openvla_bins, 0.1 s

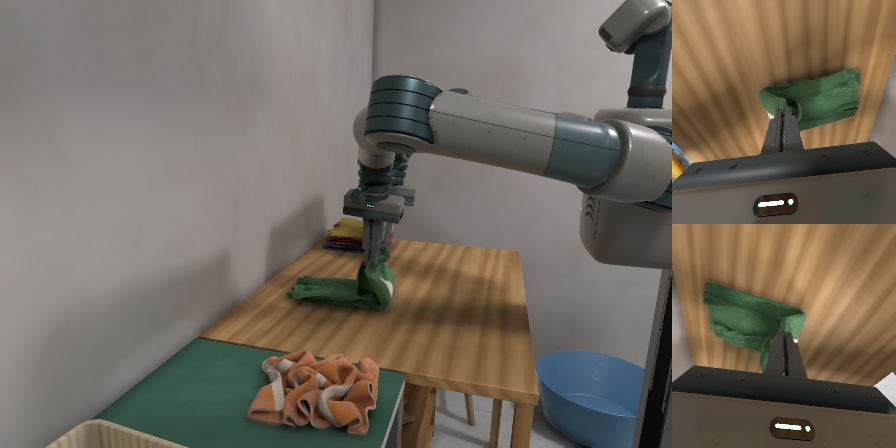R 119 62 1310, -14 99 5, 98 14 -11, 4. L 82 86 1192, -2 89 45, -94 -17 31, 4. Base. Camera 1254, 1 -97 -24

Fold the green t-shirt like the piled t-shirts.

121 127 130 128 129 128 0 122 128 130 130 127 127 0 128 128 128
